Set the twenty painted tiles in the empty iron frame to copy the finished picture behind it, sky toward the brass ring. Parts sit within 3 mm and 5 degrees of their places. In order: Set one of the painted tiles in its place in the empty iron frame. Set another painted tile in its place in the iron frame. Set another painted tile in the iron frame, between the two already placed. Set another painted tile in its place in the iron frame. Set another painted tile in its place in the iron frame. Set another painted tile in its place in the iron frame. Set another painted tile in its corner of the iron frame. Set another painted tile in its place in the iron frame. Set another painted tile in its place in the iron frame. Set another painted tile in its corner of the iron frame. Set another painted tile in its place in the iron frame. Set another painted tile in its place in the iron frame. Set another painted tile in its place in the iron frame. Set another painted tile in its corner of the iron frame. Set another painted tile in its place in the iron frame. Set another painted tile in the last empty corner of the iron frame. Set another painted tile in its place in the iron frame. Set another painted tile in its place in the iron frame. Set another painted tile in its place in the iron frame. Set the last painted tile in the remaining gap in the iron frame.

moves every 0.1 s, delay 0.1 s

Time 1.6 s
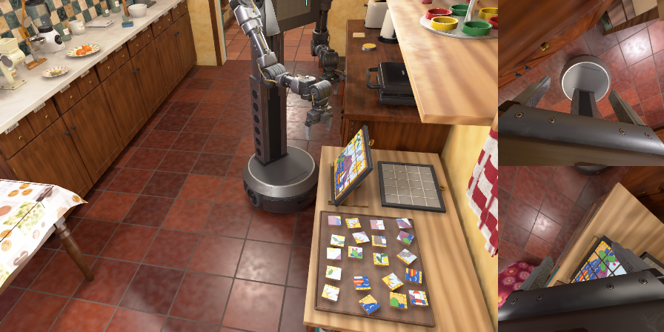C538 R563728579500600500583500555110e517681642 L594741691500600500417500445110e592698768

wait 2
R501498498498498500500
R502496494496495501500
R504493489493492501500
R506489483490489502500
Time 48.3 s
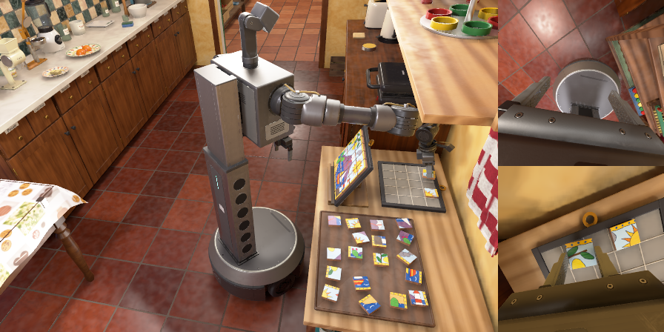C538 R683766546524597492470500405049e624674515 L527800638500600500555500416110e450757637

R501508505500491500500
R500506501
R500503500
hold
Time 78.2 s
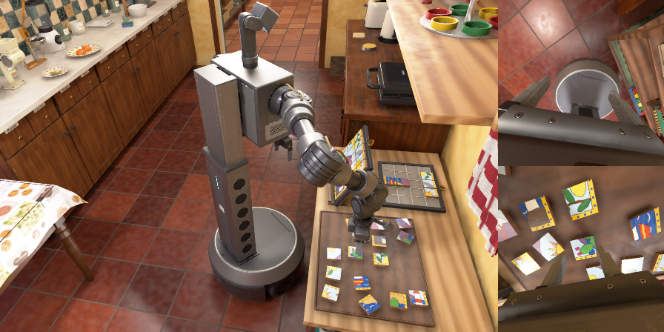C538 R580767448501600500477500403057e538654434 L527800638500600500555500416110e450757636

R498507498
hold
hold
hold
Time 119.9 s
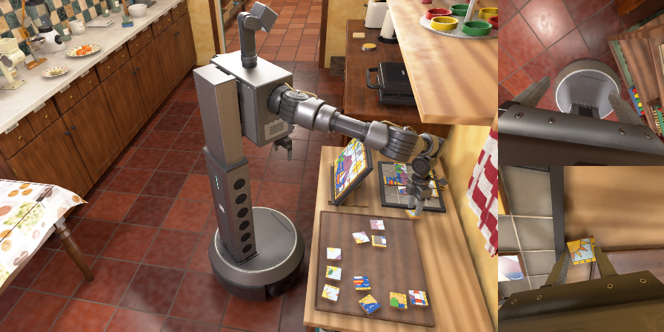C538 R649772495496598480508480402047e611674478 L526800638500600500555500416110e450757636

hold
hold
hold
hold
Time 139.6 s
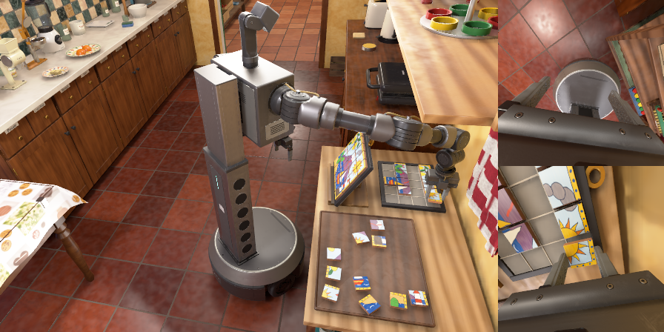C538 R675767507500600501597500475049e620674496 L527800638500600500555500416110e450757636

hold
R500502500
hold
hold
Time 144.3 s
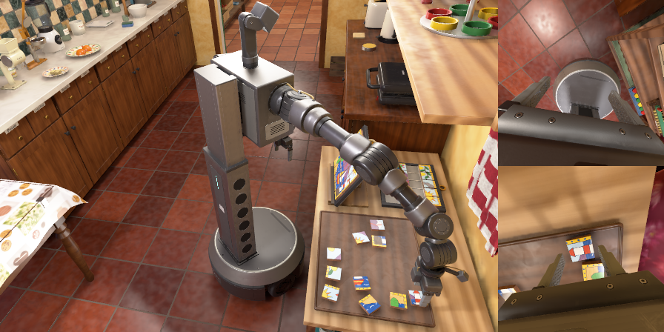C538 R619768400500600500486500401063e582668448 L527800638500600500555500416110e450757636

R500516500
R500513500500501500481
R499508501
R499504501
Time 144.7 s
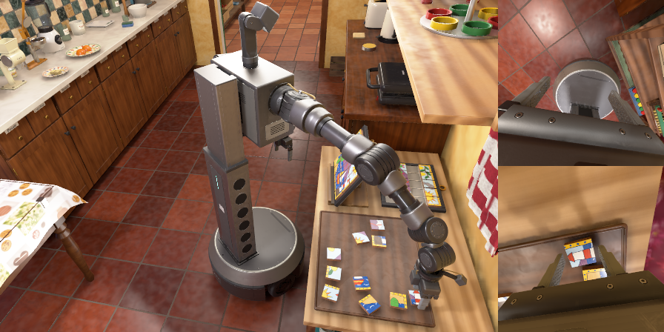C538 R619774400500600500483500401062e584670450 L527800638500600500555500416110e450757636

hold
hold
hold
R500492499
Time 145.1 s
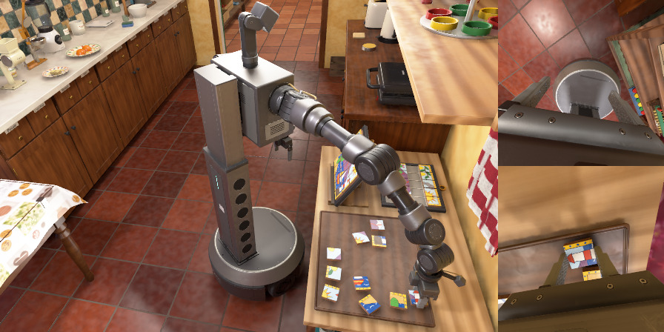C538 R619774401500600500483500401050e584670450 L527800638500600500555500416110e450757636

R501484501500501500490
R503477513500506500500
R505476529500511500500
R509480549500517501500
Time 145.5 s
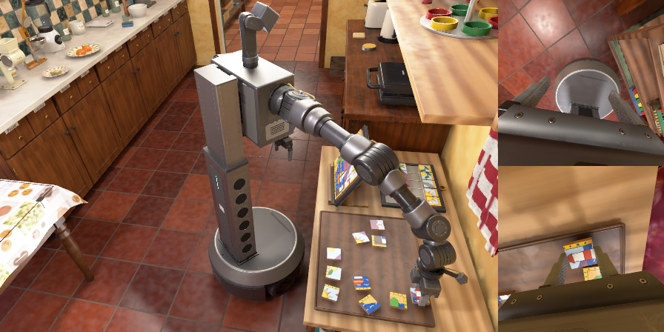C538 R620769403501600499479499402049e580666447 L527800638500600500555500416110e450757636

R512486562500521501500
R515492570501524501500
R516496571501526500500
R517498571501527500500
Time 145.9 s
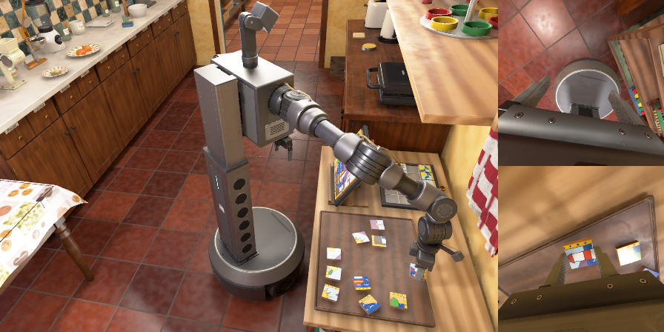C538 R625764425500600499453499412049e575664444 L527800638500600500555500416110e450757636

R516500571500526500500
R516500571500526500500
R516500571500526500500
R516499571501526500500
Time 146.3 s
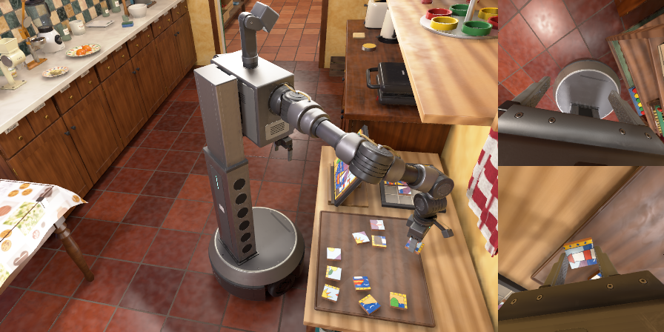C538 R632764452500600499426499433049e580665447 L527800638500600500555500416110e450757636

R516499571501526500500
R516500570501526500500
R516500571500527500500
R516501571500527500500
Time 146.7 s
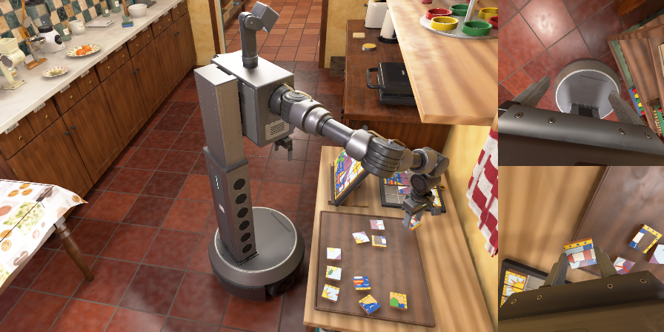C538 R639763478500600500408500461049e593666456 L527800638500600500555500416110e450757636

R515501570500526500500
R514503563501526500500
R512504554501526500500
R509506540501525500500
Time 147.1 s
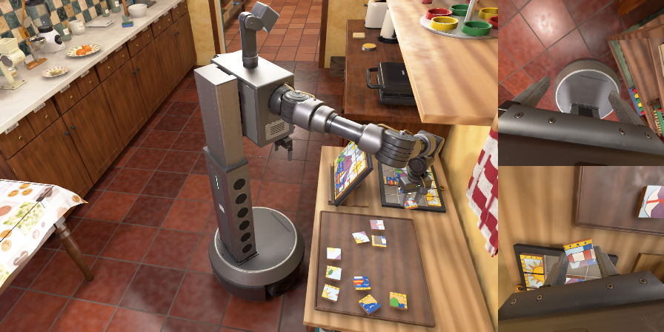C538 R645764504500600500400500495049e605669470 L527800638500600500555500416110e450757636

R506507528500522500500
R503509514500517500500
R501508506500511500500
R500506500500506500500
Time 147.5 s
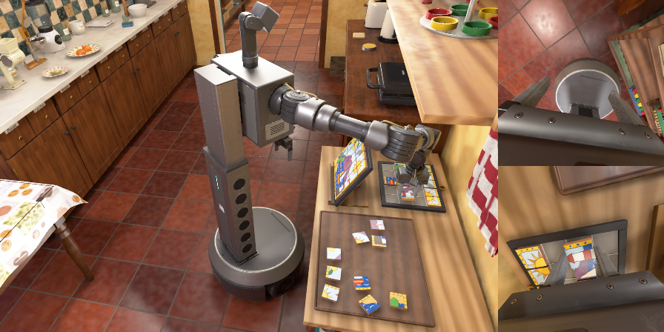C538 R648767513500600500402500521049e610671475 L527800638500600500555500416110e450757636

R500504500
hold
hold
hold
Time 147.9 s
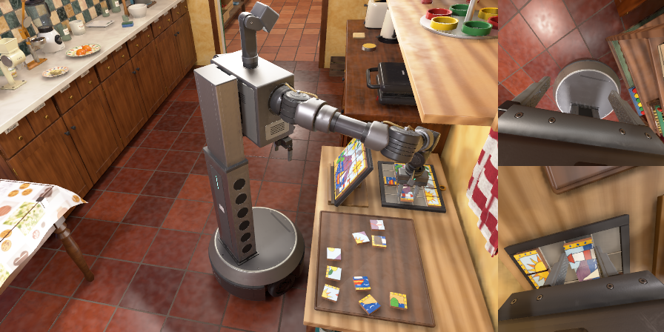C538 R648769513500600500403500525049e610672476 L527800638500600500555500416110e450757636

R500504500
R500509500
R500511500e502501504
R500509500
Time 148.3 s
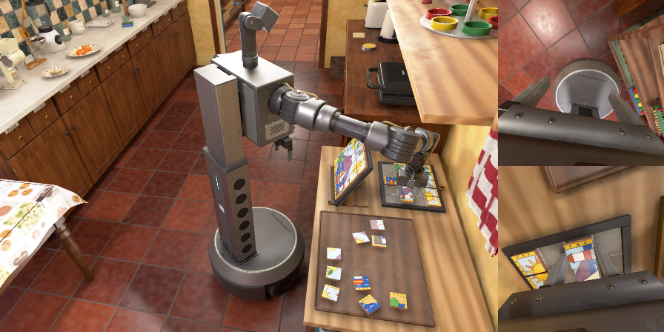C538 R648772513500600500403500525049e610673477 L527800638500600500555500416110e450757636

R500505500
R499503500500500500511
hold
hold
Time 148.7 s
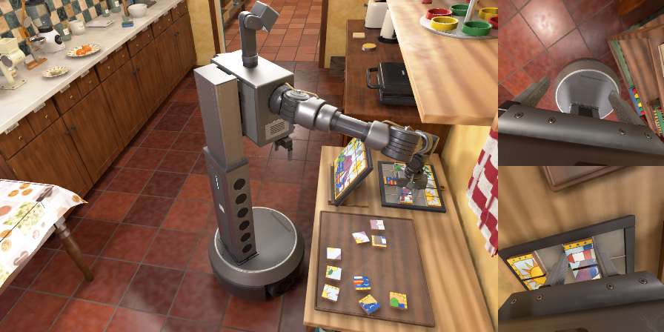C538 R648773513500600500403500525058e610673477 L527800638500600500555500416110e450756636

hold
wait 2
R500491500
R498483498
R490476489500504500500
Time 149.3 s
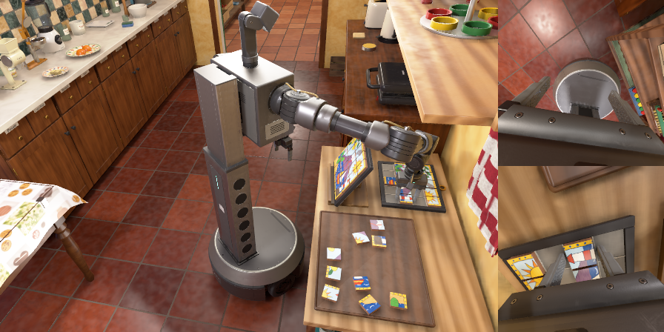C538 R648770513500600500403500525060e610671476 L527800638500600500555500416110e450756636

R478476476500510500503
R466481461500516500500
R457488451500520500500
R452494446500522500500
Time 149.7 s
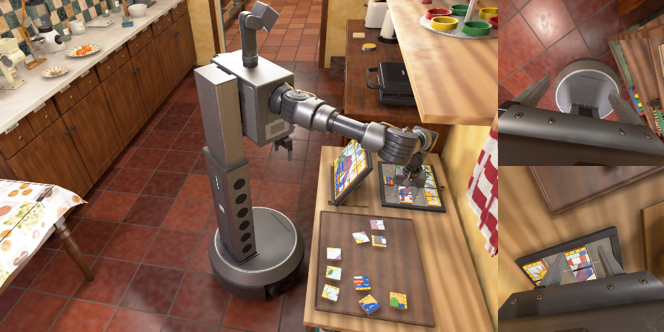C538 R639763503500600500408500538063e599667462 L527800638500600500555500416110e450756636

R450497445500522501500
R450498445500522501500e444489458
R451499445500522500500e442491461
R451500446500522500500e439491465 Le501504500
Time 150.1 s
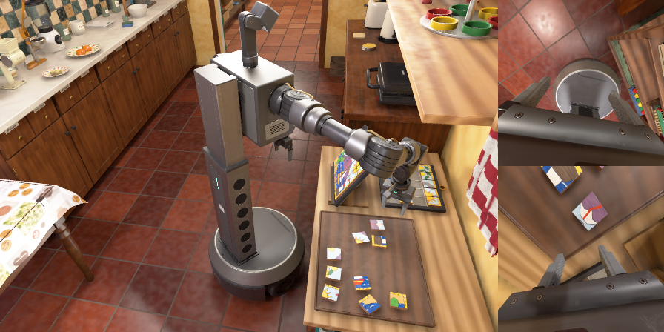C538 R620762483500600500423500563063e578663446 L527800638500600500555500416110e450757636

R451500446500522500500e438489470
R450500445500522500500e438488476
R451500445500523500500e437487480
R451500445500523500500e438488485
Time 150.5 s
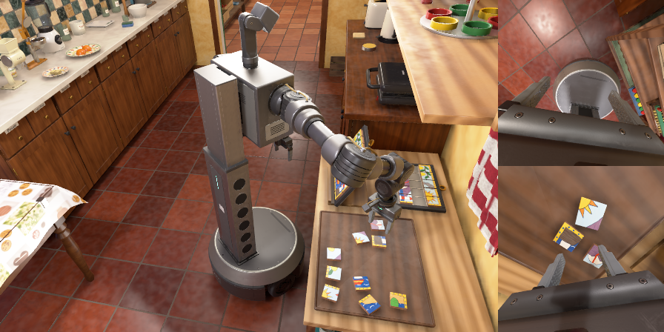C538 R598762460500600500447500585063e554659436 L527800638500600500555500416110e450757636

R451500445500523500500e438489489
R451500445500522500500e440490493
R451499445500522500500e444493497
R451500446500522500500e449494500
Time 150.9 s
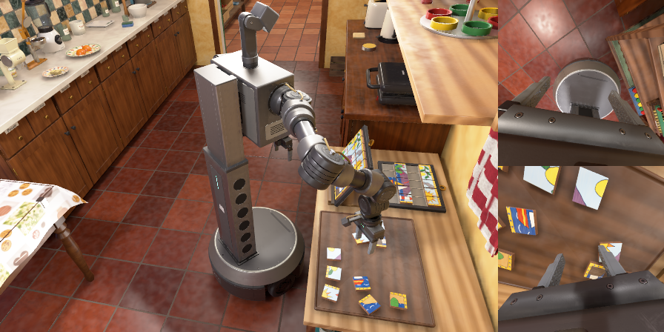C538 R581762442500600500471500596063e531655434 L527800638500600500555500416110e450756636

R451500446500522500500e454495502
R451501444500522501500e460498503
R453503446500522500500
R459506454499522500500
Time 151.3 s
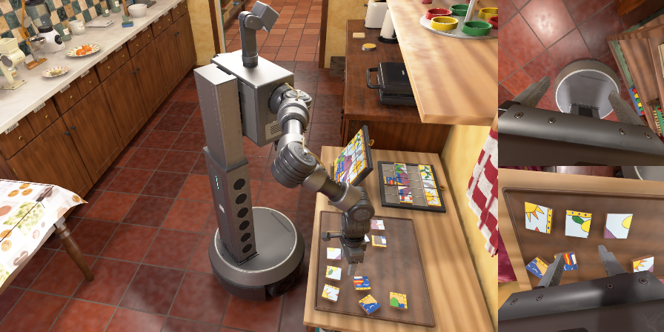C538 R562763422500600501500499600063e515655435 L527800638500600500555500416110e450756636

R467508464499522500500
R479509476499521500500
R487511486500519500500
R495509494500514500500
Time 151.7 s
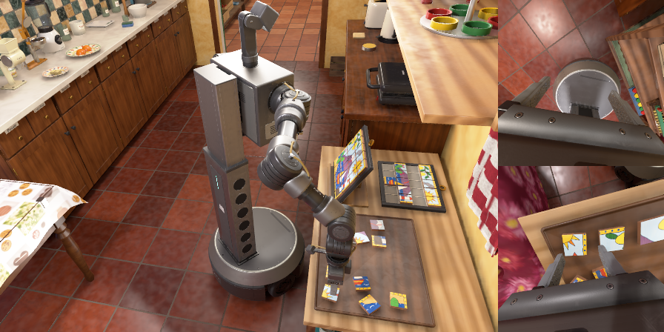C538 R550766409501600500531500595063e510658436 L527800638500600500555500416110e450756636

R498507498500510501500
hold
hold
hold
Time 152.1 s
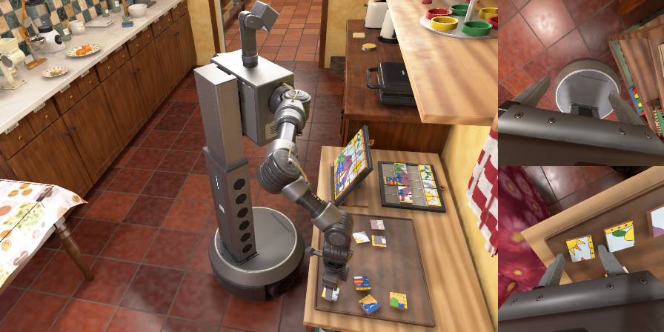C538 R549768408500600500539500592063e510661436 L527800638500600500555500416110e450756636

hold
hold
R501507500
R501513500500500499500
R501516500
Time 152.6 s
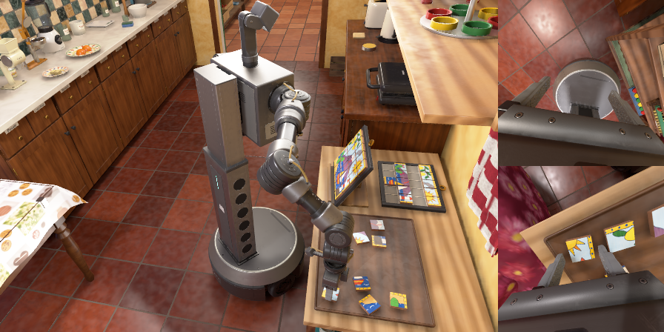C538 R550770409500600500539500592063e510662436 L527800638500600500555500416110e450756636

R500513500499500500480
R500508500
R500504500500500500500
hold
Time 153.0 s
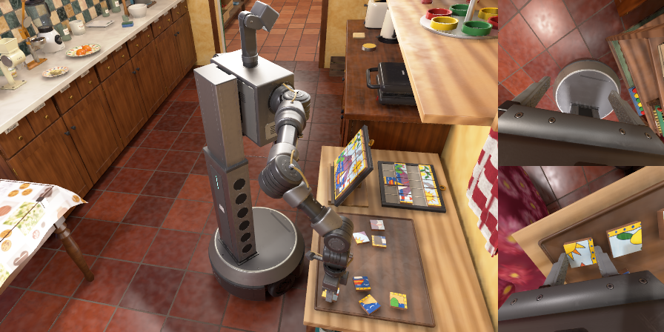C538 R550774408500600500539500592050e511665436 L527800638500600500555500416110e450756636

hold
hold
R500493500500500500490
R501484502500499500500
R510477510500492500500
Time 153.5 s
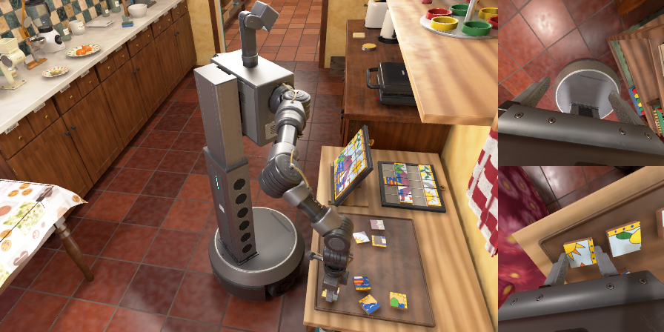C538 R550772408500600500539500592049e510663436 L527800638500600500555500416110e450756636

R522476522500484500500
R536481534500473500500
R544488542500465500500
R549495547500461500500
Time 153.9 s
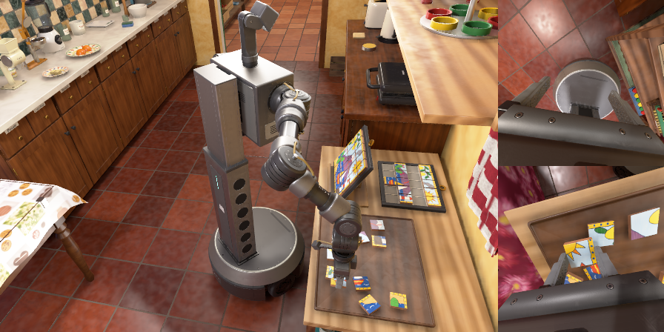C538 R562764419500600500509500600049e516656435 L527800638500600500555500416110e450756636

R549498548500460500500e540496497
R549499548501460500500e546502499
R549499547501460500500
R549499547500461500500
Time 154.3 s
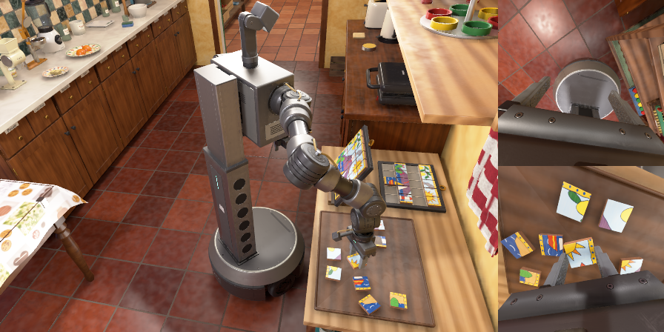C538 R581764437500600500458500591049e533655434 L527800638500600500555500416110e450757636

R549500548500461500500
R549500548500460500500e555506509
R550500548501460500500e554511512
R550499548500460499500
